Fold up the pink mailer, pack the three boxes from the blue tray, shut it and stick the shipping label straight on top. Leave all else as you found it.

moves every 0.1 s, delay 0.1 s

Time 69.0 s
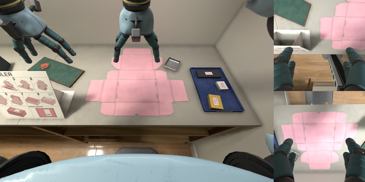C559 R503560325500600500400500500112t519434631i519566631m481566631r481434631e574518300 L431562325500600500600500500112t519566631i519434631m481434631r481566631e387521264 E500558

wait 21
L501500499
L501503502501500500500
L502511507504501501500
L504520514507502501500
L506530520510503502500
L508539525514505501500
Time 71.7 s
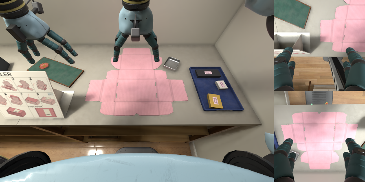C559 R503560325500600500400500500112t519434631i519566631m481566631r481434631e574518300 L432568330499600507600501498112t519566631i519434631m481434631r481566631e387522266 E500558

L511547528517508501500e498512507
L517552529521512500500e497513506
L523550529525514499500
L530540529529515497500
L538527526532516495500
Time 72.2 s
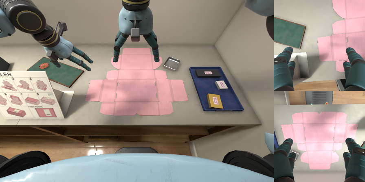C559 R503560325500600500400500500112t519434631i519566631m481566631r481434631e574518300 L438589343501594534599504484112t519566631i519434631m481434631r481566631e386528269 E500558

L549514521533520491500
L560496520536529489500e498512504
L564477523541542491500e501505504
L565464518545553497500e502502504
L563464501545560504500e503501505
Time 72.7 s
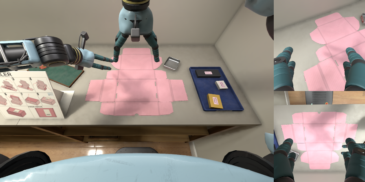C559 R503560325500600500400500500112t519434631i519566631m481566631r481434631e574518300 L466586357542557571579516441112t519566631i519434631m481434631r481566631e386532272 E500558

L559476477543565509500
L550494453539569514500e502503506
L534515433534571518500e503502506
L512536420527571523500e503502506
L489549418524572527500e505501508
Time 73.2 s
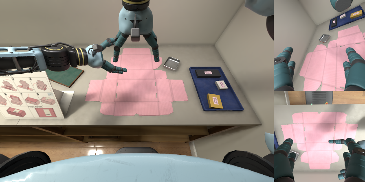C559 R503560325500600500400500500112t519434631i519566631m481566631r481434631e574518300 L486585336588541524489567426112t519566631i519434631m481434631r481566631e387532274 E500558

L473547431531575531500e509498513
L469533458545580530500e515494520
L471517487554582526500e520491524
L474505510553580523500e522492525
L475497523546574522500e522493523
